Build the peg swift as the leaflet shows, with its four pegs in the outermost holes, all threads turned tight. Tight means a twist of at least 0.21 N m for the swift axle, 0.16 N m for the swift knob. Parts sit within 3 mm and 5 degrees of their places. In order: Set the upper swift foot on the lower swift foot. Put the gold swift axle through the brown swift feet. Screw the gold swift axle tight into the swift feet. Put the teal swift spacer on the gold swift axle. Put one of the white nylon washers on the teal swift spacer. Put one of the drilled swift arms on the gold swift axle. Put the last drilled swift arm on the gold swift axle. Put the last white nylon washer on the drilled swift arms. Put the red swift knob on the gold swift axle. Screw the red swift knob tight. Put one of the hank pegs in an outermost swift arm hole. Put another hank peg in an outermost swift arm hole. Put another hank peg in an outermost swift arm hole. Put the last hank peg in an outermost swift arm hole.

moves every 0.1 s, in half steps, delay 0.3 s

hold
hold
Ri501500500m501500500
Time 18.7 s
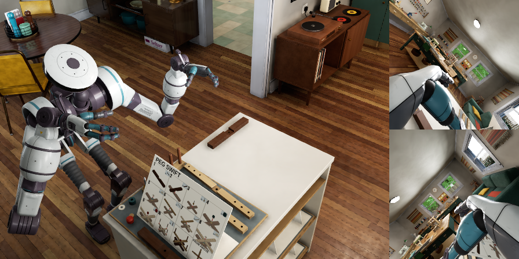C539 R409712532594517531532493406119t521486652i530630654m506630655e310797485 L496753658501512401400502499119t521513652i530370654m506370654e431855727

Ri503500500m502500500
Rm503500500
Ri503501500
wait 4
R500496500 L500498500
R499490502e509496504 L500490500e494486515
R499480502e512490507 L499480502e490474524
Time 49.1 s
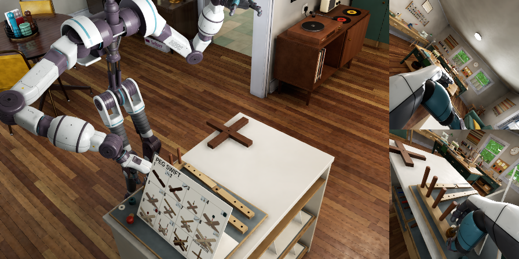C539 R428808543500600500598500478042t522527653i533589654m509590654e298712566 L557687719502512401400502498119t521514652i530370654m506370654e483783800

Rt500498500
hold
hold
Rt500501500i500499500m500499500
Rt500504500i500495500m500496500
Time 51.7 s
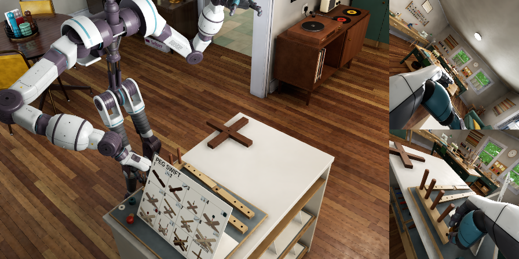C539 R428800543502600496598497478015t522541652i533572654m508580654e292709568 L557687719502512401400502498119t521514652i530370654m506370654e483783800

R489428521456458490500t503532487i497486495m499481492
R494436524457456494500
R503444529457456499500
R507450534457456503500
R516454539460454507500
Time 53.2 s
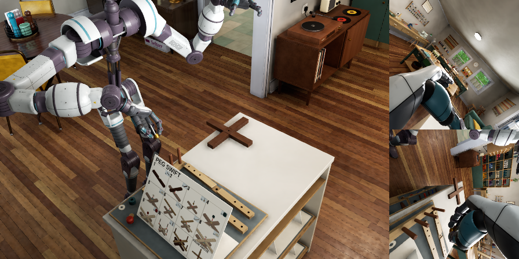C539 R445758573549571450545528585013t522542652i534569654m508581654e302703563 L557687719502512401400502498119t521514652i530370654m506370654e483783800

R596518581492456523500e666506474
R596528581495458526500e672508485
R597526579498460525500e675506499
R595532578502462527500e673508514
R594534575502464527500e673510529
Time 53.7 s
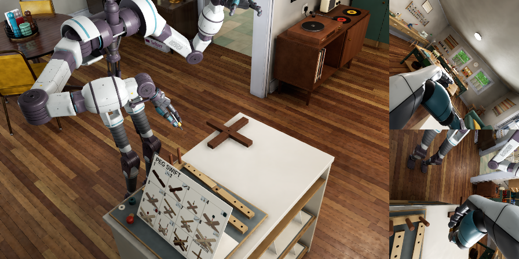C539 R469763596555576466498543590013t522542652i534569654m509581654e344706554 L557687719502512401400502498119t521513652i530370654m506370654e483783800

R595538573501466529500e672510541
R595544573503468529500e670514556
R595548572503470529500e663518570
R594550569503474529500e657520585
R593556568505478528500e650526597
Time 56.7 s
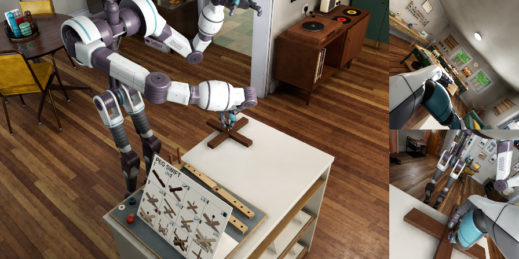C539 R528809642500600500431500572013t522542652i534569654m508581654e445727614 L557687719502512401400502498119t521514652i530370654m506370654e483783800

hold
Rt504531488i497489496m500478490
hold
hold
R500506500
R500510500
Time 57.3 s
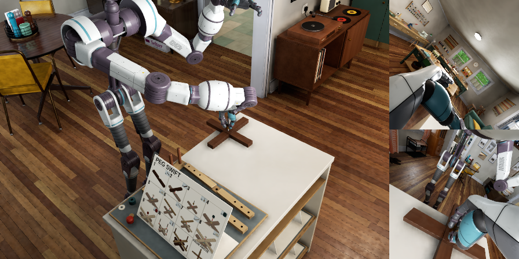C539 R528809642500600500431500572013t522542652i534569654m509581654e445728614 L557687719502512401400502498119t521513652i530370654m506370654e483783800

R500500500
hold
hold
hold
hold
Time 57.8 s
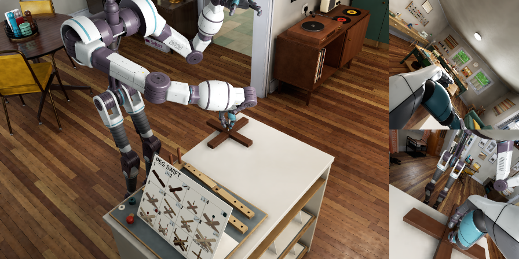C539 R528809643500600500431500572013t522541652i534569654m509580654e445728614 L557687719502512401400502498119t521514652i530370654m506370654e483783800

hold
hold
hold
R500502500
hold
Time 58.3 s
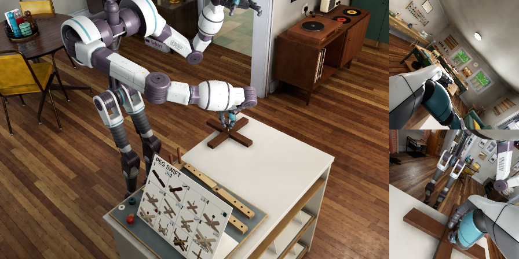C539 R528809642500600500431500572013t522541652i534569654m509581654e445728614 L557687719502512401400502498119t521514652i530370654m506370654e483783800

hold
R501500498
R501498498
hold
R497496501
R497496503
R499498502
R499502502
hold
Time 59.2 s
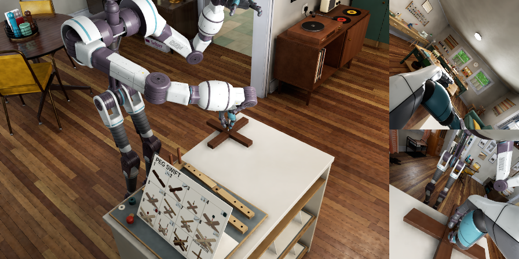C539 R528809642500600500431500572013t522541652i534569654m509581654e445727613 L557687719502512401400502498119t521514652i530370654m506370654e483783800

R500504500t505531488i497490496m498477489
hold
R500504500
hold
R504502502
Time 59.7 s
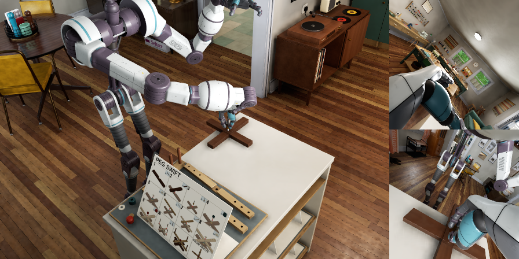C539 R528809643500600500431500572013t522541652i534569654m508580654e445728613 L557687719502512401400502498119t521513652i530370654m506370654e483783800

R506500502
Rt501531487
R503496499
R502496496
hold
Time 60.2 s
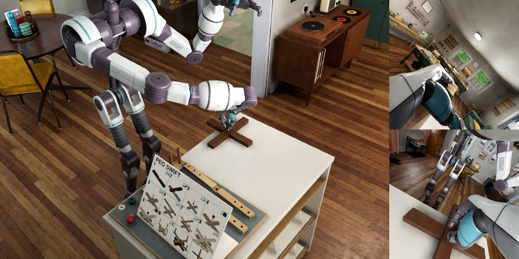C539 R529809643500600500431500572012t524542652i534569654m506579654e446728614 L557687719502512401400502498119t521514652i530370654m506370654e483783800

R497498497
R497498497
Rt500531487m501479489
R500502500
hold
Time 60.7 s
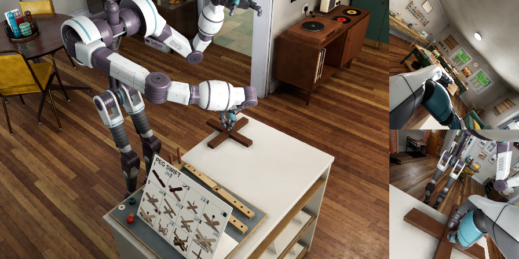C539 R529809642500600500431500572012t524542652i534569654m506579654e445728614 L557687719502512401400502498119t521513652i530370654m506370654e483783800

R500504500
Rt499531487
R500502500
R499504502
hold
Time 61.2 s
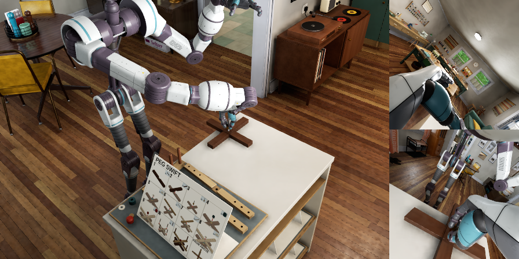C539 R529809642500600500431500572012t523541652i534569654m507579653e445728614 L557687719502512401400502498119t521513652i530370654m506370654e483783800

hold
R500502500
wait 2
Rt499530488
hold
R500500500
R497498501
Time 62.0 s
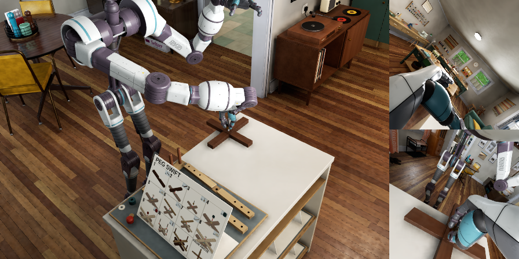C539 R529809642500600500431500572013t523541652i533569654m507579654e445728614 L557687719502512401400502498119t521513652i530370654m506370654e483783800

hold
R497496501t498531488
R497496501
R497500501
hold
R499504502
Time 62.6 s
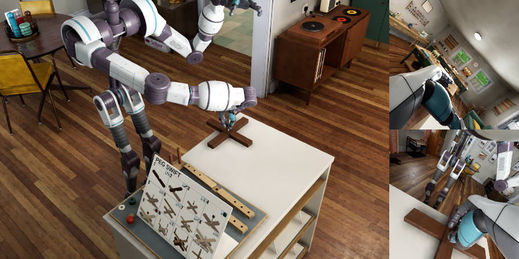C539 R528809642500600500431500572013t521541653i533569654m507580654e445728613 L557687719502512401400502498119t521514652i530370654m506370654e483783800

hold
R500504500
hold
R501502503
R500500504
R501500503
R502498501
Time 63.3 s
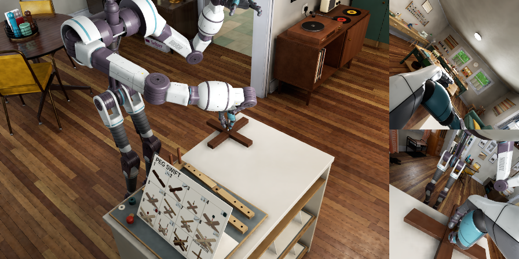C539 R528809642500600500431500572013t521541653i533568654m507580653e445728613 L557687719502512401400502498119t521514652i530370654m506370654e483783800

R503496503
R501496503
R500496500
R500498500
hold
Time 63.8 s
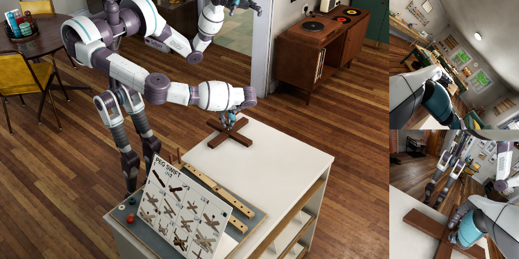C539 R528809643500600500431500572013t521541653i533568654m507580653e445728613 L557687719502512401400502498119t521514652i530370654m506370654e483783800

R502502501
hold
R500502500t501532487i498492497
R498502499
R498504499
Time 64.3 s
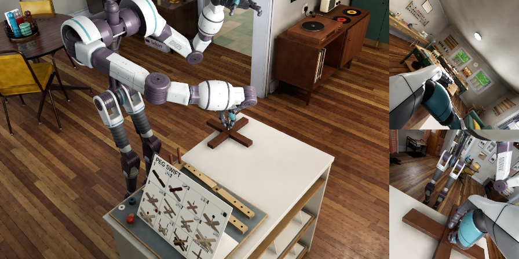C539 R529809643500600500431500572013t521541653i533568654m507580653e445728614 L557687719502512401400502498119t521514652i530370654m506370654e483783800

R500504500
hold
hold
R501500498
R503500499
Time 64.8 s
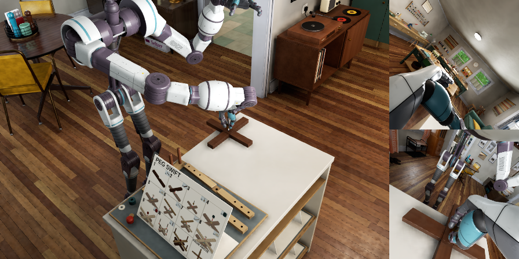C539 R528809643500600500431500572013t521541653i533568654m507580653e445728614 L557687719502512401400502498119t521514652i530370654m506370654e483783800

R504500500
R505496498
hold
R501498498
R498498499
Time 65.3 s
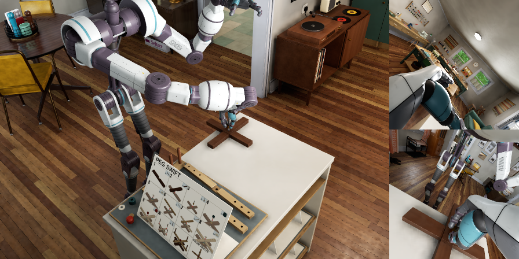C539 R529809643500600500431500572013t521541653i533568654m507580653e446728614 L557687719502512401400502498119t521514652i530370654m506370654e483783800

hold
hold
R501502498
R500504500
R500504500
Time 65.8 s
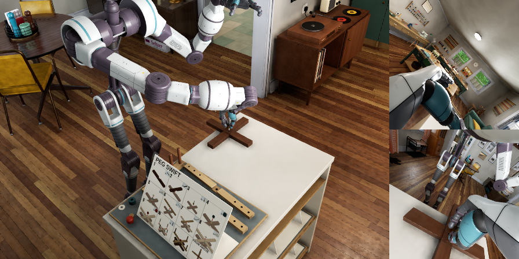C539 R529808642500600500431500572013t521541653i533568654m507580653e446728614 L557687719502512401400502498119t521513652i530370654m506370654e483783800

R500502500
R500502500
hold
R499504502
R500502500
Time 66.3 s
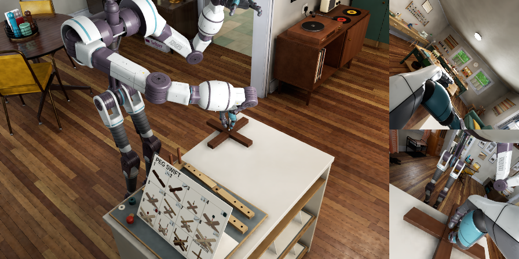C539 R529809642500600500431500572013t521541653i533568654m507580653e446728615 L557687719502512401400502498119t521514652i530370654m506370654e483783800

R499500497
hold
R501498498
R500496496
R497496497
R496500498
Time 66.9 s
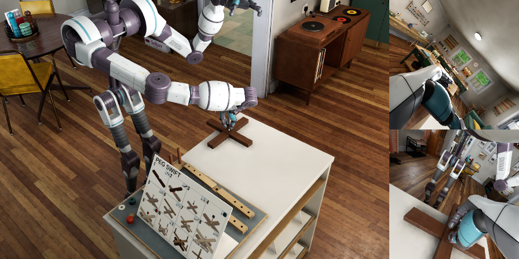C539 R529809642500600500431500572013t521541653i533568654m507580653e446728614 L557687719502512401400502498119t521514652i530370654m506370654e483783800

R498504499
R500504500
hold
R502504501
hold
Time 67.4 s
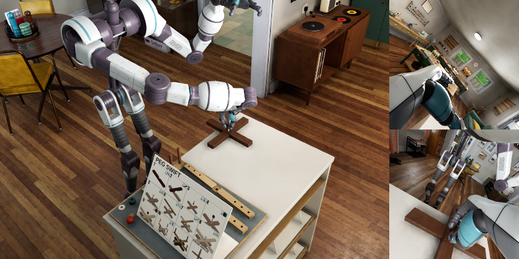C539 R529809642500600500431500572013t521541653i533568654m507580653e445729614 L557687719502512401400502498119t521514652i530370654m506370654e483783800

R502500501
R497498501
R498500499
R499498497
R498496499
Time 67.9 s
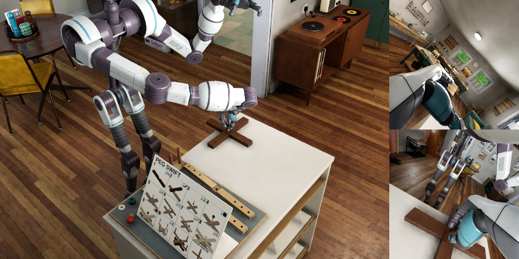C539 R529809642500600500431500572013t521541653i533568654m507580653e445729614 L557687719502512401400502498119t521514652i530370654m506370654e483784800

hold
R499500502
hold
R499504502
R500504500
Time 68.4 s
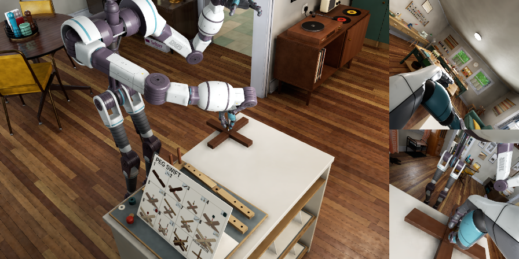C539 R528809642500600500431500572013t521541653i533568654m507580653e445729613 L557687719502512401400502498119t521514652i530370654m506370654e483783800

hold
hold
R498502499
R496500500
hold
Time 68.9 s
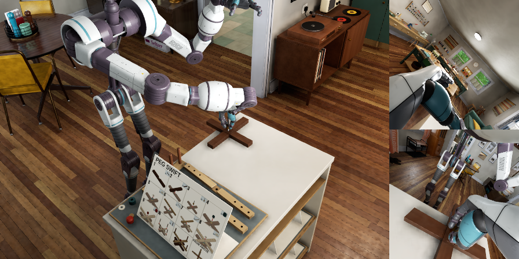C539 R528809642500600500431500572013t521541653i533568654m507580653e445729614 L557687719502512401400502498119t521514652i530370654m506370654e483783800

R499498502
R500496504
R498496504
R498496504
R500498504
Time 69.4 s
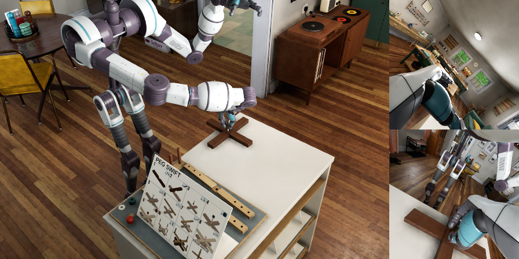C539 R528809642500600500431500572013t521541653i533568654m507580653e444729613 L557687719502512401400502498119t521514652i530370654m506370654e483783800

R501500503
hold
R500502500
R500504500
hold
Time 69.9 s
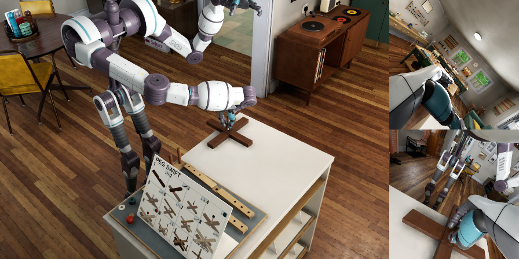C539 R528809643500600500431500572013t521541653i533568654m507580653e444729613 L557687719502512401400502498119t521514652i530370654m506370654e483783800

R500502500
hold
R499504497
R502502496
R502500501
hold
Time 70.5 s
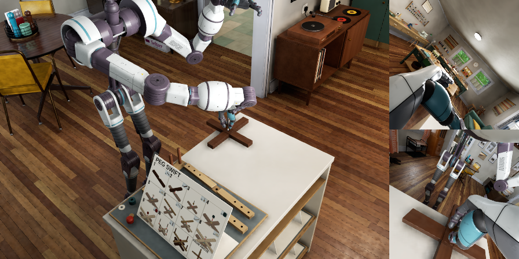C539 R528809643500600500431500572013t521541653i533568654m507580653e444729613 L557687719502512401400502498119t521513652i530370654m506370654e483783800

R502498501
R504496502
hold
R502500501
R500502500
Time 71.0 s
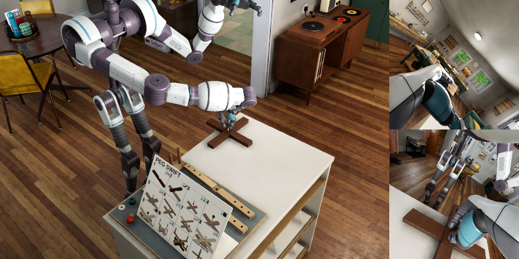C539 R528809643500600500431500572013t521541653i533568654m507580653e445729613 L557687719502512401400502498119t521514652i530370654m506370654e483783800

R500504500
hold
R500504500
R498504499
R498500499
R503500499
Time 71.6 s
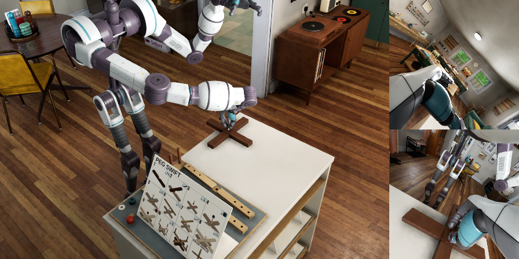C539 R528809643500600500431500572013t521541653i533568654m507580653e445729614 L557687719502512401400502498119t521514652i530370654m506370654e483783800

hold
R504498502
R503496499
hold
R503496499
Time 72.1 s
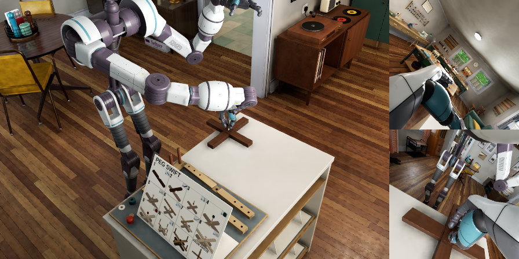C539 R529809643500600500431500572013t521541653i533568654m507580653e445729614 L557687719502512401400502498119t521514652i530370654m506370654e483783800

R503498499
hold
R500502500
hold
R500502500
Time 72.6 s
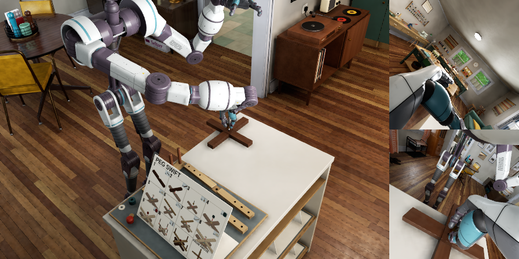C539 R529809643500600500431500572013t521541653i533568654m507580653e446729615 L557687719502512401400502498119t521514652i530370654m506370654e483783800

R500502500
R500504500
hold
R499504502
R497502501
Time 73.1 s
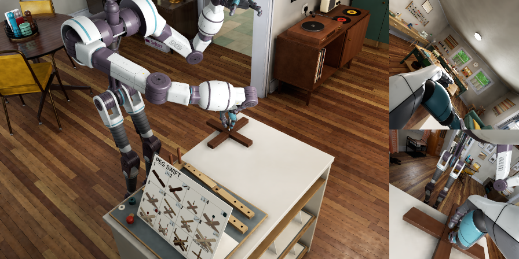C539 R529809643500600500431500572013t521541653i533568654m507580653e446729615 L557687719502512401400502498119t521514652i530370654m506370654e483783800

R499500497
R502500496
R501498498
R501496498
R500498496
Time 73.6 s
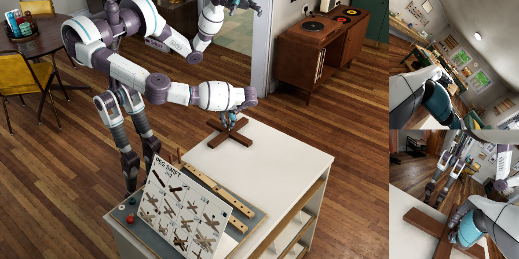C539 R529809642500600500431500572013t521541653i533568654m507580653e446729615 L557687719502512401400502498119t521514652i530370654m506370654e483783800

R499500497
R498504499
hold
R500502500
R500504500
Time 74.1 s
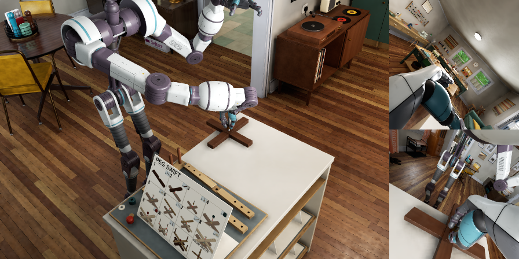C539 R529809642500600500431500572013t521541653i533568654m507580653e445729615 L557687719502512401400502498119t521513652i530370654m506370654e483783800

hold
R500502500
R500502500
R500504500
hold
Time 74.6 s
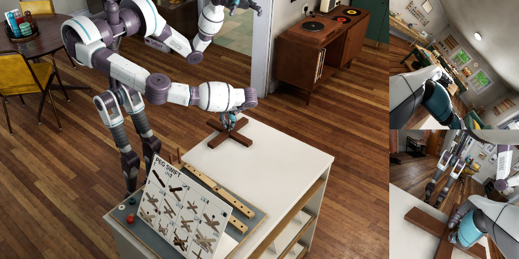C539 R529810642500600500431500572013t521541653i533568654m507580653e445730615 L557687719502512401400502498119t521514652i530370654m506370654e483783800

R500502500t502532486i498493497m500477488
R500502500
R500504500
hold
R500502500
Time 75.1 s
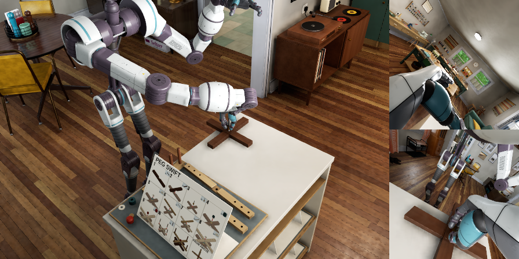C539 R529811642500600500431500572013t521542652i533569654m507580653e446730615 L557687719502512401400502498119t521514652i530370654m506370654e483783800

R500502500
R500504500
R500504500
hold
R500502500
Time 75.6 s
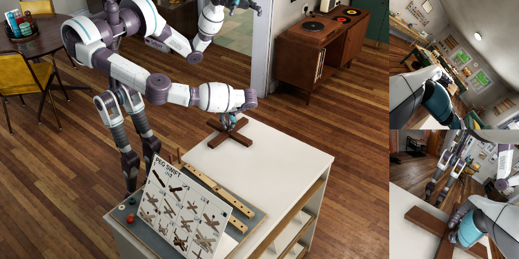C539 R529812642500600500431500572013t521542652i533569654m507580653e446731616 L557687719502512401400502498119t521514652i530370654m506370654e483783800

R500504500
hold
R500504500
hold
R500502500
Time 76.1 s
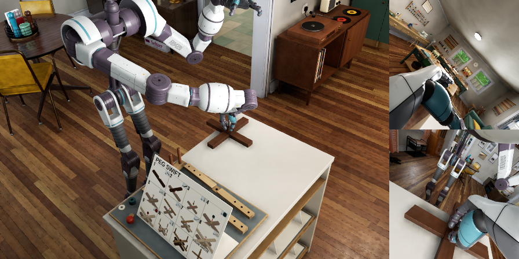C539 R529813642500600500431500572013t521542652i533569654m507580653e446731616 L557687719502512401400502498119t521514652i530370654m506370654e483783800

R500502500
hold
R500502500
R500502500
R499504502
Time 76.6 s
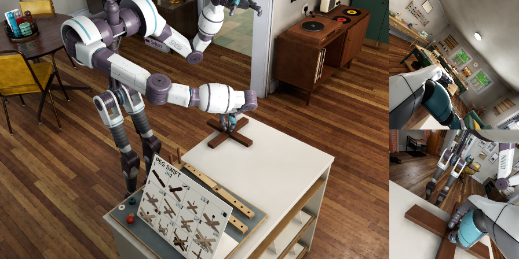C539 R529814642500600500431500572013t521542652i533569654m507580653e446731617 L557687719502512401400502498119t521514652i530370654m506370654e483783800

hold
R500506500
hold
R500504500502500501500
R500502500
hold
R500500500 L500500500
hold
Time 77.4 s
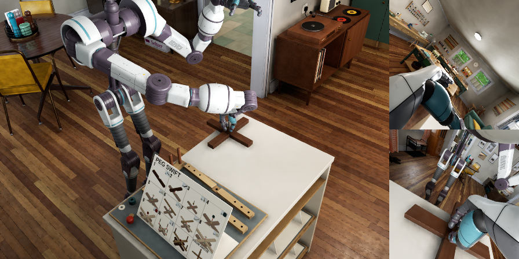C539 R529814642500600501431499572013t521541652i533569654m507580653e446732617 L557687719502512401400502498119t521514652i530370654m506370654e483783800

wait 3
R500500500500520500500
R497500501500542500500
R496502500500566500500
R495502502503584499500e425526411
R497502503503594499500
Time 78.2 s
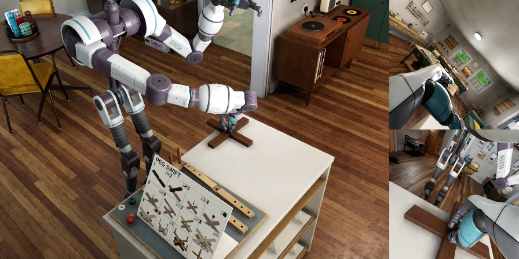C539 R529814642500600501439499579013t521542652i533569654m507580653e443733613 L557687720502512401400502498119t521513652i530370654m506370654e483784800

R497502503503596499500e408522410
R498502504503594499500
R498504504502590496500
R499502502502580496500e433496443
R499502502503572497500
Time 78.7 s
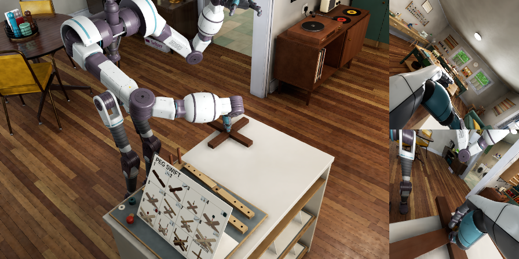C539 R528813643499600500513500599013t521542652i533569654m507581653e422739591 L557687719502512401400502498119t521513652i530370654m506370654e483784800

R501502503503566499500
R501502503501562498500e469496476
R501502503501560498500
R501502503501560498500
R501502503500562500500
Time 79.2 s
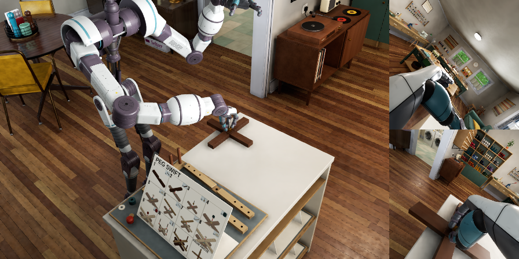C539 R528814645499600501574500568013t521542652i533569654m507581653e410736580 L557687719502512401400502498119t521514652i530370654m506370654e483784800

R503502503498564499500
R503502503498568499500
R503502503498580499500
R505502504498590499500e521556546
R506502502497594501500
